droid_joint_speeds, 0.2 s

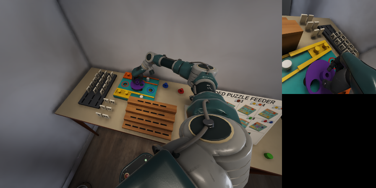R joints 54 58 -65 67 110 -58 -68, 575 -329 97, 1 0 -100, 48 88 0, 13, tips 15 28 124, 15 68 125, 6 45 63, -10 43 56, -22 41 51. Torso joints 760. Base. Head -34 54. Camera 114 -47 691, 48 -33 -82, -57 -82 0

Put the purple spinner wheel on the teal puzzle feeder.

[-0.03, -0.04, 0.01, -0.07, 0.00, 0.01, -0.05, 1.00, 0.000, 0.000, 0.000, 0.000, 0.000, 0.000, 0.000, 0.000, 0.000, 0.000, 0.000, 0.000, 0.000, 0.000, 0.000, 0.000, 0.000, 0.000, 0.00, 0.00, 0.00]
